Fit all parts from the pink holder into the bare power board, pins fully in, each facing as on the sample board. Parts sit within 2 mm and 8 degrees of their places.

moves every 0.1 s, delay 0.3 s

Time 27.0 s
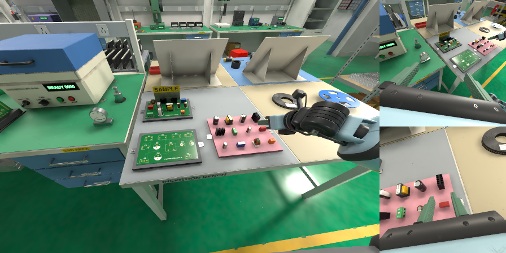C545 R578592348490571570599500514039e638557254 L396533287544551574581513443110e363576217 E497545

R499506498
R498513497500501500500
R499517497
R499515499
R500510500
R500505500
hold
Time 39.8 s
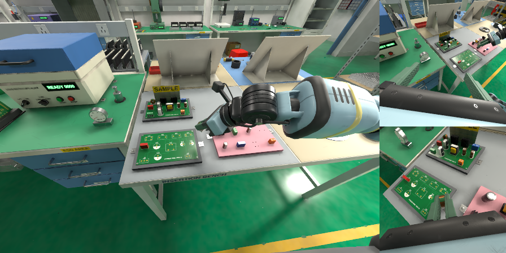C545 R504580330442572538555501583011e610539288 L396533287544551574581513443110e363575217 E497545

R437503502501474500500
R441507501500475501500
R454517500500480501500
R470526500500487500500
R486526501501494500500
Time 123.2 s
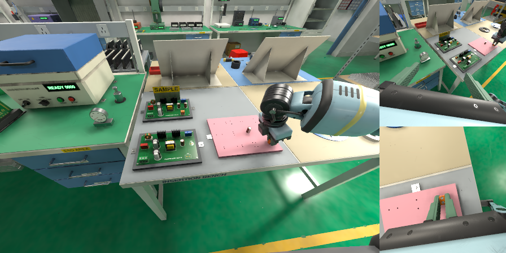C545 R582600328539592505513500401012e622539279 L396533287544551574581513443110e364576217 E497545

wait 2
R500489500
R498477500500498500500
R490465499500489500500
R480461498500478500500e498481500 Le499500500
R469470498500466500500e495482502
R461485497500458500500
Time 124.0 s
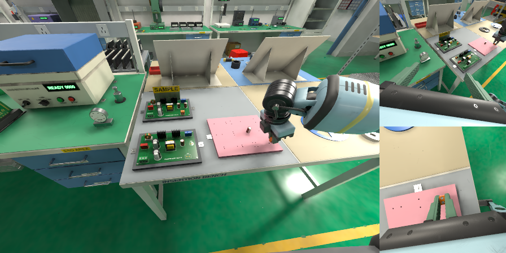C545 R582595328538592505514500401012e622537278 L396533287544551574581513443110e364576217 E497545

R457495496500455500500
R456499495500454500500
R456500495500454500500e495499504
R456500494500454501500e495497503
R455500494500454501500
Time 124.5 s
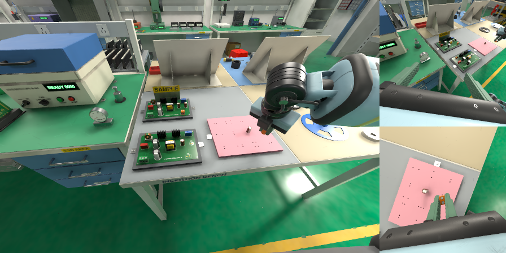C545 R565583326528592527570499429012e620530279 L396533287544551574581513443110e364576217 E497545

R455500493500453501500
R455500492500453500500
R455500491500454500500e492502508
R455500490500454501500e489501509
R456500490500454501500e485503511
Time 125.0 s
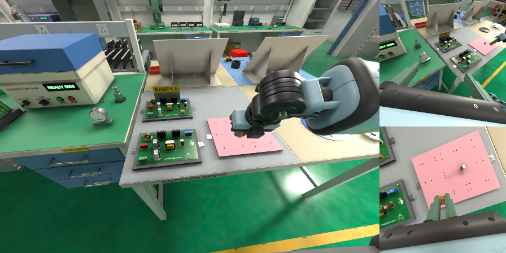C545 R541582323497592538600500508012e617530282 L396533287544551574581513443110e364576217 E497545

R457500489500454501500e481504513
R457501489500453500500
R458504488500454500500
R460509488500456500500
R469517491500464501500
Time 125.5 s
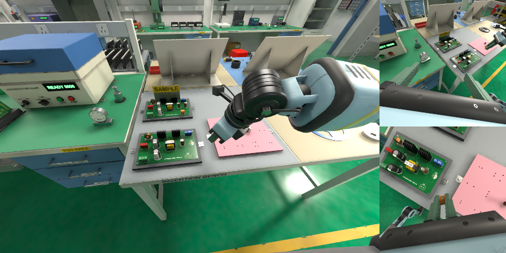C545 R517582317469592522558500581012e609532288 L396533287544551574581513443110e363576217 E497545

R478525493500474501500
R489524496500486500500
R497519499
R500512501
R500507500
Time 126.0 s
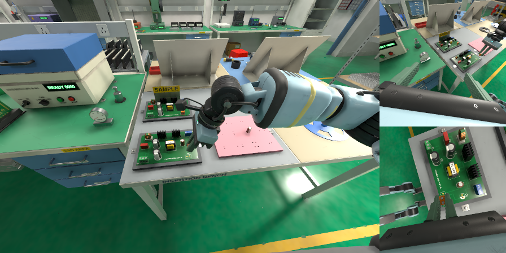C545 R498590311461592496491501600012e595540296 L396533287544551574581513443110e364576217 E497545

R500504500
R500503500
hold
hold
hold
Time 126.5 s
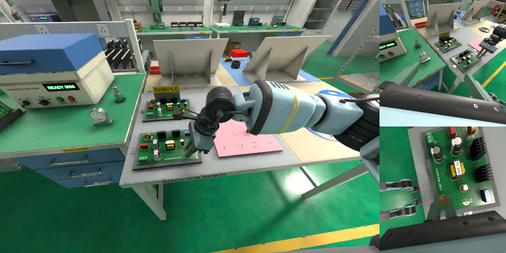C545 R497596311462592494487501599012e594543296 L396533287544551574581513443110e364576217 E497545

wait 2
R500501499
R501502499
R501503500
R500503500
R500503500
R500502500
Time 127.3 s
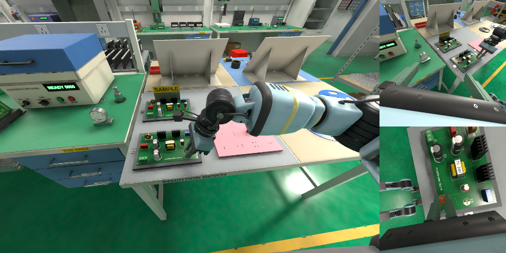C545 R497597311462592495487501599012e594544296 L396533287544551574581513443110e364576217 E497545

R500502500
R500504500
R500505500e501498500
R500505500
R500503500
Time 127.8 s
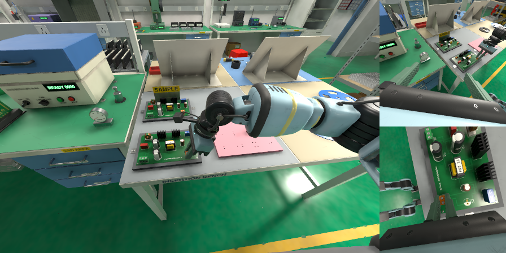C545 R497598311462592494487501599012e594544296 L396533287544551574581513443110e364576217 E497545

hold
hold
R500503500500500500510
R500503500500500500507
R500501500
hold
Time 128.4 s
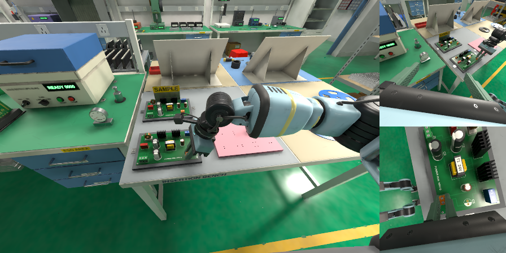C545 R497599311462592495487501599012e594544296 L396533287544551574581513443110e364576217 E497545

hold
hold
R500487500
R502473501500502500500
R513463507500511502500
R526463514500522505510
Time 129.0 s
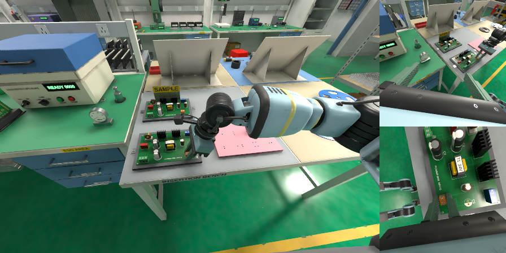C545 R498599311462592494487501599019e594544296 L396533287544551574581513443110e364576217 E497545

R537475520501531507500
R543489523502536507500
R545497525502538507500e540497473
R546498526503538507500
R547499525505538506500
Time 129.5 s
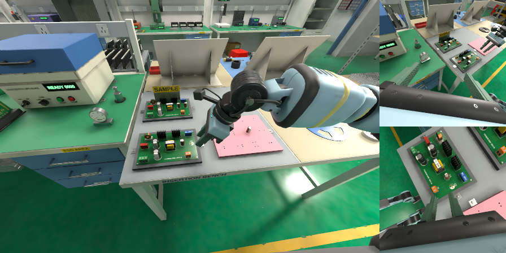C545 R510584318456589511523500597029e606537291 L396533287544551574581513443110e363576217 E497545

R548500524505539505500
R549499525506539505500
R550499525507539504500
R551501524507538503500e510503489
R550503522507537501500e503502496
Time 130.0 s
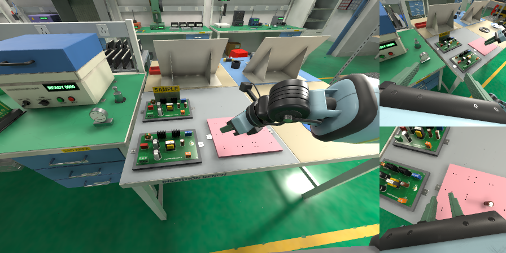C545 R535583332467582547582500558029e624538277 L396533287544551574581513443110e364576217 E497545

R543511518506533500500e499506501
R533519514505526500500
R519522508503515500500
R507519503
R501511500
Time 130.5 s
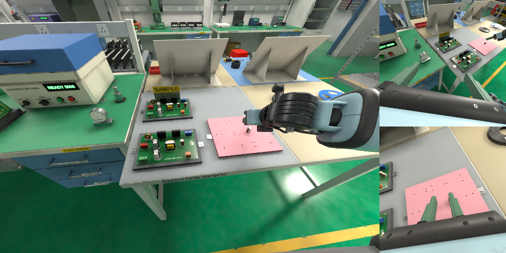C545 R560586343502574568600501496029e628541272 L396533287544551574581513443110e364576217 E497545

R500504499500500499500
hold
R499500500
hold
hold
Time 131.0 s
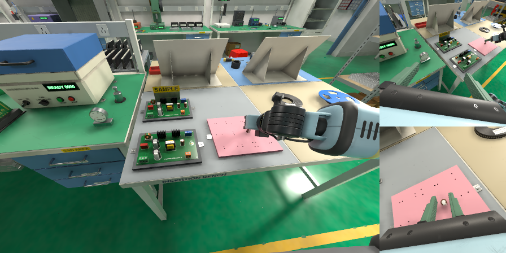C545 R563592345509572569599500487029e628545273 L396533287544551574581513443110e364576217 E497545

hold
R500506500
R500512500
R500515500
R499513500
R499509500
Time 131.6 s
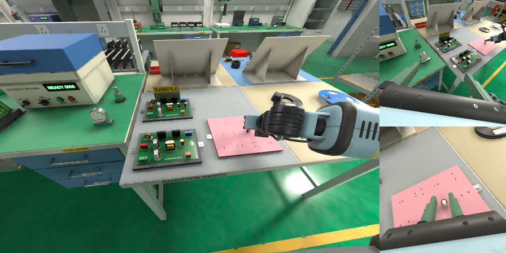C545 R563593345509572569599500487029e627545273 L396533287544551574581513443110e364576217 E497545

R500504500
hold
hold
R500500500500500500471
hold
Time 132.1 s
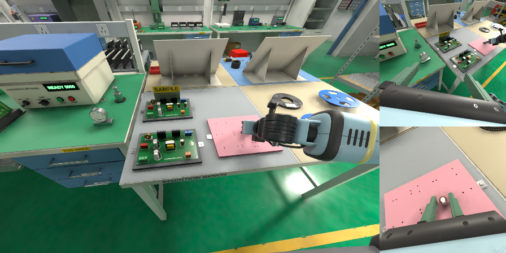C545 R563599345509572568599500487029e627548273 L396533287544551574581513443110e364576217 E497545

hold
hold
hold
hold
hold
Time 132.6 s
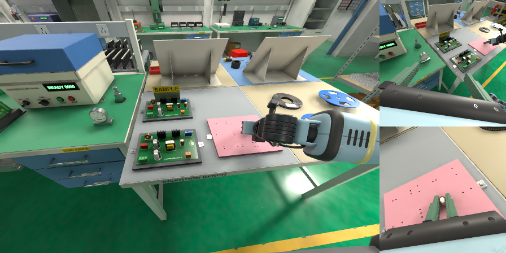C545 R563599345509572568599500487015e627548273 L396533287544551574581513443110e364576217 E497545

hold
R500488500
R498474500500498500500e501485500
R485462497500490500500
R469460494499480500500
R455472491500469500500
R445488488500462501500
R442497485500460501500e494496506
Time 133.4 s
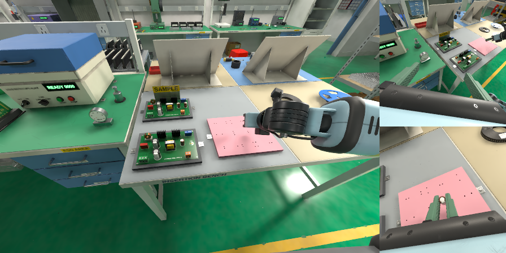C545 R558586344502572569600500498015e628543273 L396533287544551574581513443110e363576217 E497545

R441499485500459501500e491496510
R442500484500459501500e486497514
R442500483500459501500e481498518
R444502482500459501500e477500521
R447505482500461501500
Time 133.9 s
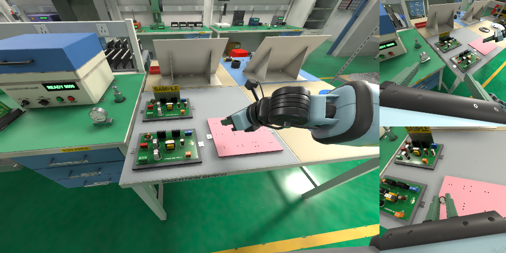C545 R529581336457573553578501563015e625539276 L396532287544551574581513443110e363576217 E497545

R456516485500467500500
R467525488501475500500
R482527493500485501500
R494522498
R500514500
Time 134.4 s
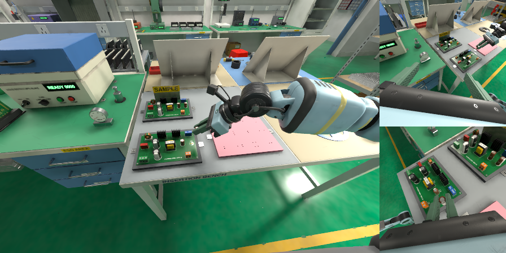C545 R501587326432572512517501598015e609544288 L396533287544551574581513443110e364576217 E497545

R500508500
R500505500
R500504500
hold
hold
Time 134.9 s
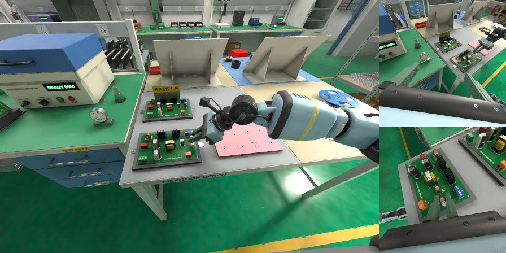C545 R499594326431572508513501599015e608548289 L396533287544551574581513443110e364576217 E497545

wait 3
R500501500
R500502500
R499503500
R499503500
R500503500
R501503500
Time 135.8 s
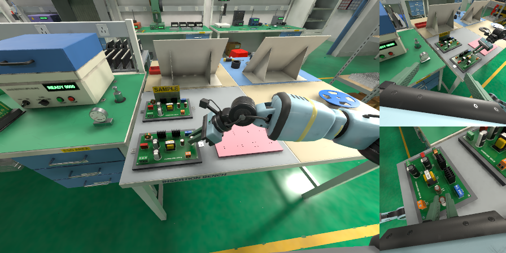C545 R499595326431572508513501599015e608549289 L396533287544551574581513443110e364576217 E497545

R501503500
R500504500
R500505500
R500505500
R500503500
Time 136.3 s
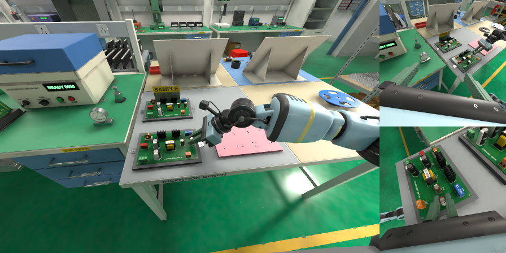C545 R499597326431572508513501599015e607550289 L396533287544551574581513443110e364576217 E497545

R500502500500500499500
hold
hold
R500502500500500500510
R500502500500500500507
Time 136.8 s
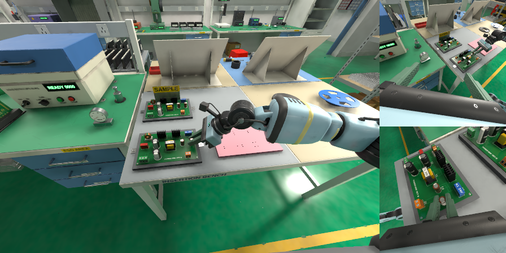C545 R499598326431572508513501599015e607550289 L396533287544551574581513443110e364576217 E497545

hold
hold
hold
hold
R500489499
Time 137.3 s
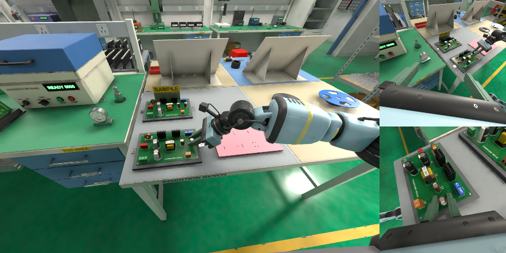C545 R499598326431572508513501599022e607550289 L396533287544551574581513443110e364576217 E497545

R500475499e503485500
R503462499e505478499
R508455498
R515454496501500500500
R521457495
R524462494
